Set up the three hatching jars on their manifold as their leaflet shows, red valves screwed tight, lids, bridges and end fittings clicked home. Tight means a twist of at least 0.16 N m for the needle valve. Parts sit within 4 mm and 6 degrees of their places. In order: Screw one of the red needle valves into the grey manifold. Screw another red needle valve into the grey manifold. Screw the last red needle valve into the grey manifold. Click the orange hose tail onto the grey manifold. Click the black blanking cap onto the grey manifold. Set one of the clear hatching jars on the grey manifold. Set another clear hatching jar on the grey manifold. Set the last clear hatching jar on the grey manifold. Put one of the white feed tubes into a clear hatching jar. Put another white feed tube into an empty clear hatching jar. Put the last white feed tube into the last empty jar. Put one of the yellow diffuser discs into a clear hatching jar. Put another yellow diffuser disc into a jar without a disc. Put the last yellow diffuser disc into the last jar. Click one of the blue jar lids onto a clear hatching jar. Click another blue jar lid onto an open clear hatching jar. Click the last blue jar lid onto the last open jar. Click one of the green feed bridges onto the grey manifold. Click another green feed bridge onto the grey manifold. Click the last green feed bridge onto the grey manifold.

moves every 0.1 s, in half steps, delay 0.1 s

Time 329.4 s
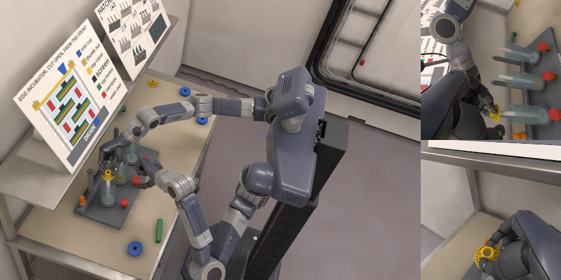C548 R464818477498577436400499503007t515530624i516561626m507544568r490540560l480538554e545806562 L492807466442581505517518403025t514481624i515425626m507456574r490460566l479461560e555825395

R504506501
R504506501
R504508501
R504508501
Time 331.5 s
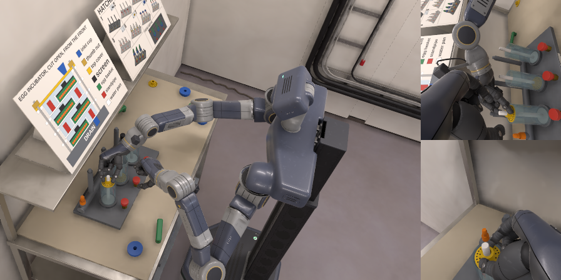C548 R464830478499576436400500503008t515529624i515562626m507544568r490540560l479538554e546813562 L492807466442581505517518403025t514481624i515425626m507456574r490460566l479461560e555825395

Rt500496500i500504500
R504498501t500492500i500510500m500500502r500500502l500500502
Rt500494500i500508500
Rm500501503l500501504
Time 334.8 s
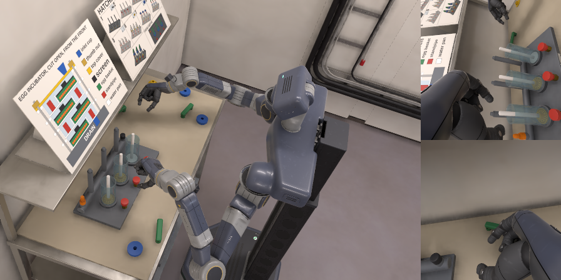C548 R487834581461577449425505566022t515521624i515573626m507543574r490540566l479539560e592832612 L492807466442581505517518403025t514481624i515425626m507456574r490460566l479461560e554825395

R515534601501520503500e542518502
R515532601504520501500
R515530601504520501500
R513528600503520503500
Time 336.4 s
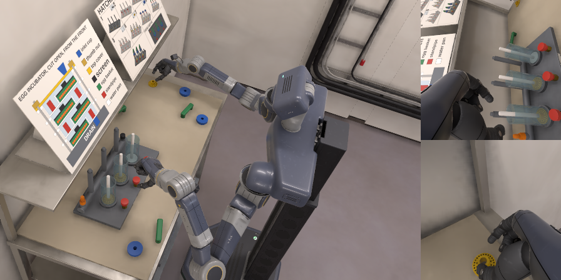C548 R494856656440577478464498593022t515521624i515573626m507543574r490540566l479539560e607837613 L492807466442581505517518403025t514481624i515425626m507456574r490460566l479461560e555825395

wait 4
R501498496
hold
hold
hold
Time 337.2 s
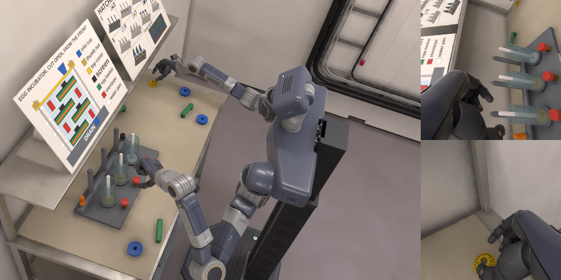C548 R494856655440577478464498593022t515521624i515573626m507543574r490540566l479539560e607837613 L492807466442581505517518403025t514481624i515425626m507456574r490460566l479461560e554825395

R498522495497500501500t500505500i500493500
R494542494
R492544493t500505500i500493499
R491530495t500504500i500493499
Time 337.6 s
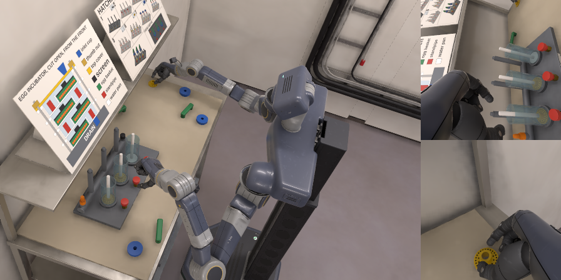C548 R493862654439576477464499593015t515525624i516567626m507543574r490540566l479539560e606839612 L492807466442581505517518403025t514481624i515425626m507456574r490460566l479461560e554825395

R497516497t500504500i500494500
R501504498t500504500
Rt499505500i499500500
Rt499505500
Rt500504499i501493498
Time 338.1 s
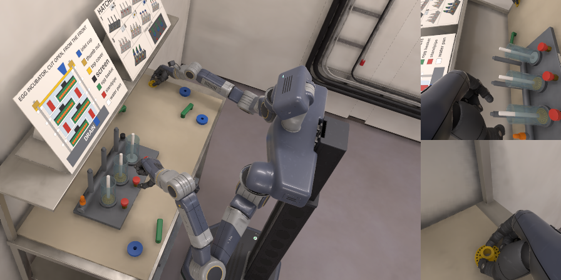C548 R492865654439576478464498593008t516529625i515563626m507543574r490540566l479539560e605840610 L492807466442581505517518403025t514481624i515425626m507456574r490460566l479461560e555825395

Rt500510497i502485496m500500498r500500498l500500498
Rt501517494i504478493m500500497r500500497l501500497
Rt501519493i504479492m500500497
Rt501520493i503479492m500500497r500500497l501501497
Rt500514496i501485495m500500497r500500497
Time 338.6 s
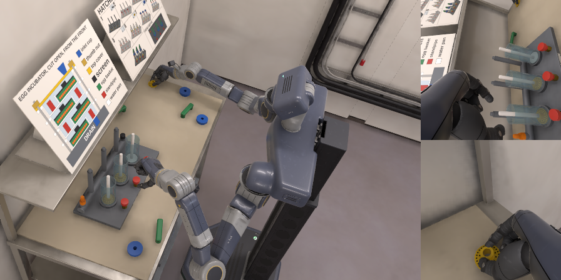C548 R492865654439576478464499593006t516530624i517560626m507543571r490540563l479539557e605840610 L492807466442581505517518403025t514481624i515425626m507456574r490460566l479461560e554825395

Rt501511497i502488496m500500497l501499498
hold
Rt500512497
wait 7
R503480499e501490509
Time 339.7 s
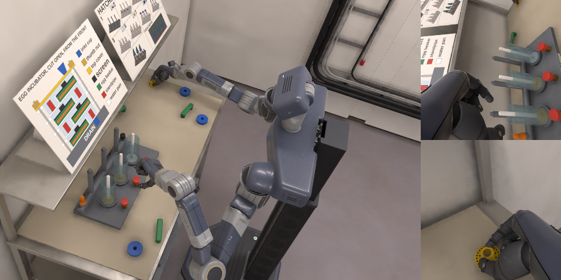C548 R492865654439576478464499593007t516530624i516560626m507544568r491540560l480538554e605840610 L492807466442581505517518403025t514481624i515425626m507456574r490460566l479461560e554825395

R501462496e500484513
R501460485500498500500
R498468470500496500500
R495470447500490500500
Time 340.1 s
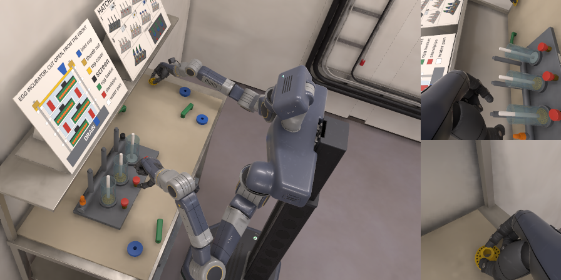C548 R492860652439576477463499593007t515530625i516560626m507544568r491540560l480538554e606838612 L492807466442581505517518403025t514481624i515425626m507456574r490460566l479461560e555825395

R492466427500486500500
R490460414500484500500e500500500
R491458406500482500500e497496503
R493456402498482499500e490496503
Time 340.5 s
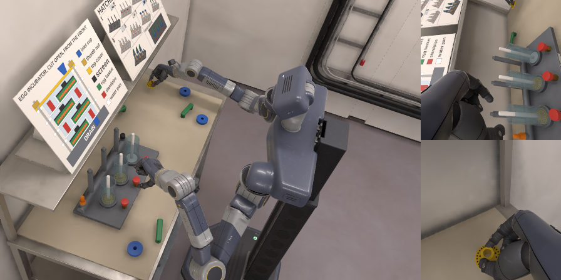C548 R490853638442576472455499589007t515530625i516560626m507544568r491540560l480538554e606839611 L492807466442581505517518403025t514481624i515425626m507456574r490460566l479461560e555825395

R491456401498482499500e483496500
R488456402500482500500e478492501
R488456402500482500500e475488504
R491458401498482499500e471486504
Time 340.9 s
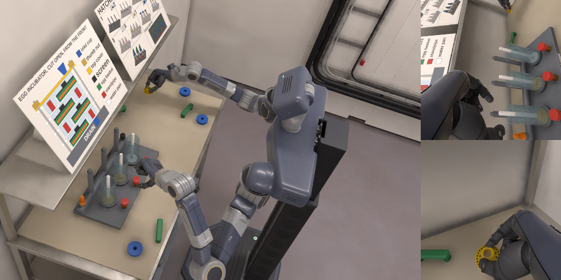C548 R488843616446576465444499583007t515530625i516560626m507544568r491540560l480538554e603838611 L492807466442581505517518403025t514481624i515425626m507456574r490460566l479461560e554825395

R491458401498482499500e467484503
R490456403500482500500e461480501
R490456403499482502500e458478500
R490456403499482502500e453476496
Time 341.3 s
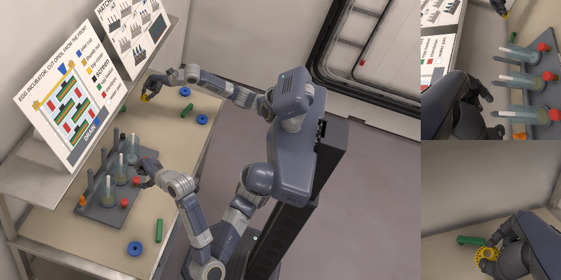C548 R486834595452576458433499575007t515530625i516560626m507544568r491540560l480538554e596834612 L492807466442581505517518403025t514481624i515425626m507456574r490460566l479461560e554825395

R491458401498482499500e449472495
R489456400498480499500e446470491
R488458402500480500500e445470489
R490460403500482500500e442468484
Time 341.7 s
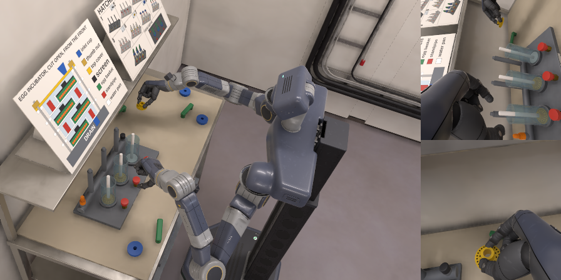C548 R484825573458576451424500565007t515530625i516560626m507544568r491540560l480538554e586829611 L492807466442581505517518403025t514481624i515425626m507456574r490460566l479461560e554825395

R491462401500482500500e442468479
R489466399499482502500e444470474
R489470400499482502500e446472468
R491482406500482500500e451478465
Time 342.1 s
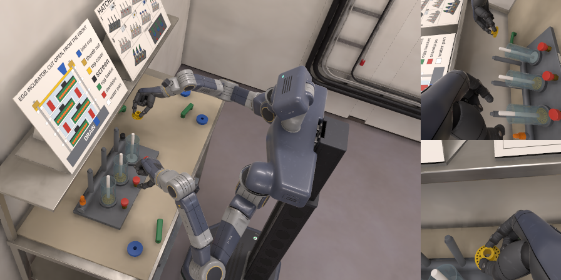C548 R481817551465576446416499554007t515530624i516560626m507544568r491540560l480538554e573822606 L492807466442581505517518403025t514481624i515425626m507456574r490460566l479461560e554825395

R492494416500482500500e459486466
R495504437500486500500e473496474
R498510459500492500500e485500482
R500508481499496502500
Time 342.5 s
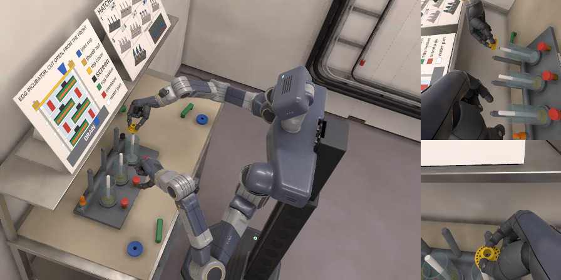C548 R479816532472577442410500543007t515530624i516560626m507544568r491540560l480538554e564818600 L492807466442581505517518403025t514481624i515425626m507456574r490460566l479461560e554825395

hold
hold
hold
hold
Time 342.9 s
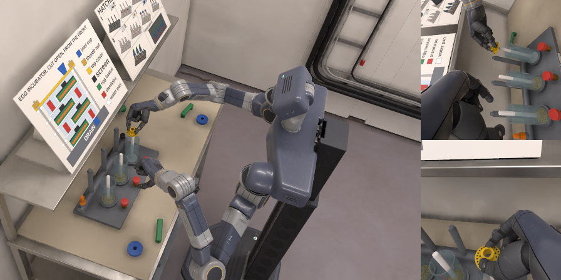C548 R479817530473576441409499541007t515530624i516560626m507544568r491540560l480538554e564819599 L492807466442581505517518403025t514481624i515425626m507456574r490460566l479461560e555825395

hold
hold
R503498503
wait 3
R506504502499500497500
R508510503498500495500
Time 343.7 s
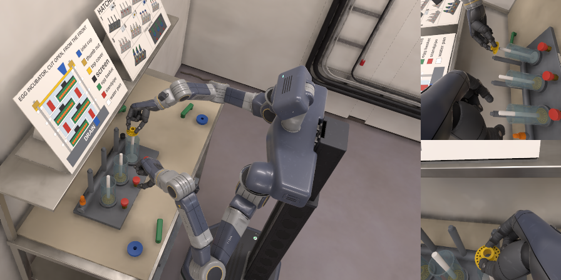C548 R479817530473576441409499541007t515530624i516560626m507544568r491540560l480538554e564819599 L492807466442581505517518403025t514481624i515425626m507456574r490460566l479461560e555825395

R505510504
R503508503
R504508501
R504508499
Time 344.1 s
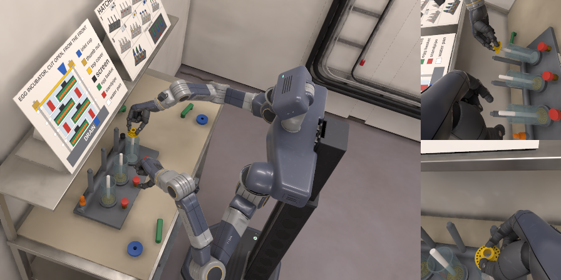C548 R480819530475576440409502541007t515530624i516560626m507544568r491540560l480538554e565820599 L492807466442581505517518403025t514481624i515425626m507456574r490460566l479461560e555825395

R502508501
R502508501
hold
hold
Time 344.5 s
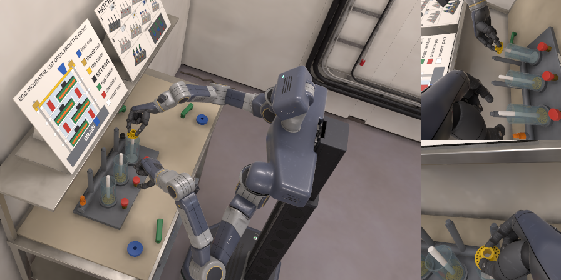C548 R480821530475576441409502541007t515530624i516560626m507544568r491540560l480538554e565821599 L492807466442581505517518403025t514481624i515425626m507456574r490460566l479461560e555825395

hold
R504510501
R503522499
R502528501
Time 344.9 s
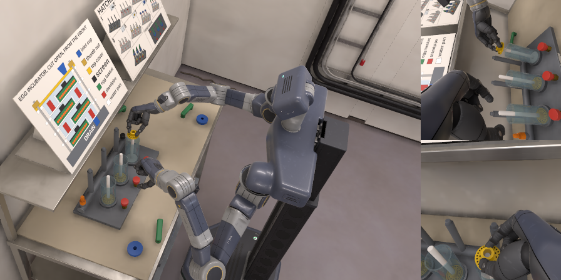C548 R480822530475576440409502541007t515530624i516560626m507544568r491540560l480538554e566822599 L492807466442581505517518403025t514481624i515425626m507456574r490460566l479461560e555825395

R502526501
R504524501
R504518501
R504510501
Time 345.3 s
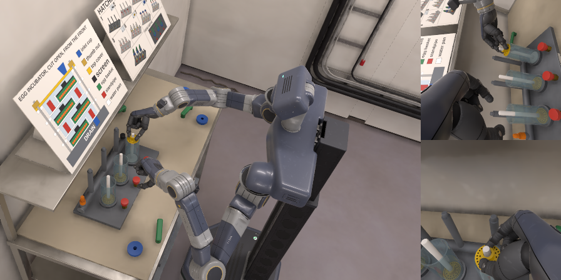C548 R480828530475576440409502541007t515530624i516560626m507544568r491540560l480538554e568826598 L492807466442581505517518403025t514481624i515425626m507456574r490460566l479461560e555825395

hold
R502500501501500498500
R502498501
hold
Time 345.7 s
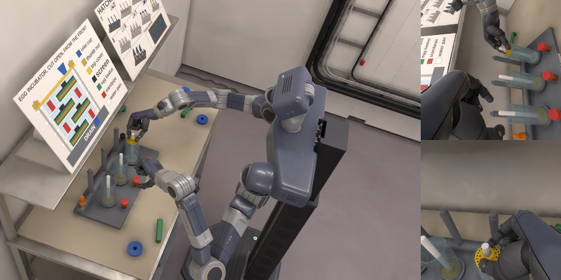C548 R480830530475576441409502541007t515530624i516560626m507544568r491540560l480538554e568827598 L492807466442581505517518403025t514481624i515425626m507456574r490460566l479461560e555825395

Rt501509498i502491497l500499500
Rt500503499i500497499l500499500
Rt500499500i500501500l500501500
Rt500498500i499502500l500501500
